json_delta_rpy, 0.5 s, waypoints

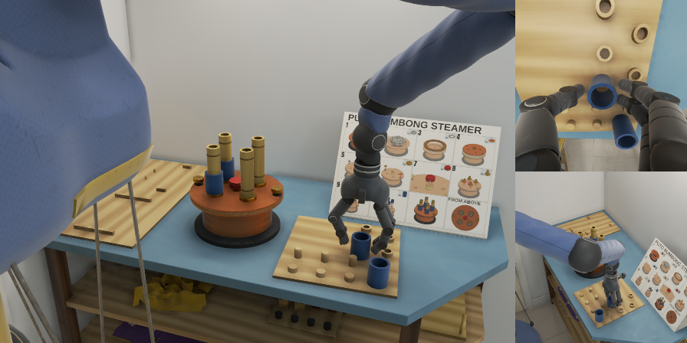R 663 -388 52, -1 -1 -100, 10 -100 1, 55, tips 0 -39 176, 15 38 178, -15 38 178. Base. Camera -397 -613 696, 83 39 -40, 43 -90 0

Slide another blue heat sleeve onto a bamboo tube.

{"arm": {"position": {"x": 0.2, "y": 0.1, "z": 0.1}, "grip": 0.27, "thumb": {"thumb_x": 0.0, "thumb_y": 7.8, "thumb_z": 0.0}, "index": {"index_x": 0.0, "index_y": -7.7, "index_z": 0.0}, "middle": {"middle_x": 0.0, "middle_y": -7.7, "middle_z": 0.0}}}
